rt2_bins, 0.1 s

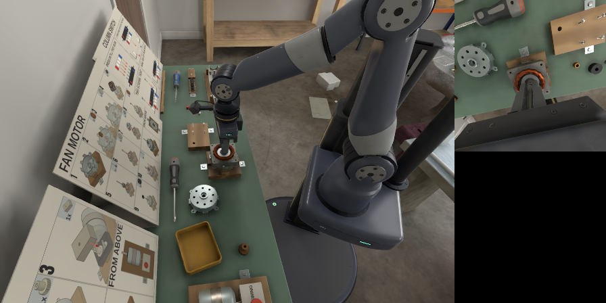R 101 -378 91, 0 1 -100, -86 -51 -1, 13. Base. Camera 592 -210 652, -63 -20 -75, -36 93 5

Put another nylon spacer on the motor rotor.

0 128 128 128 128 128 128 190 128 128 128
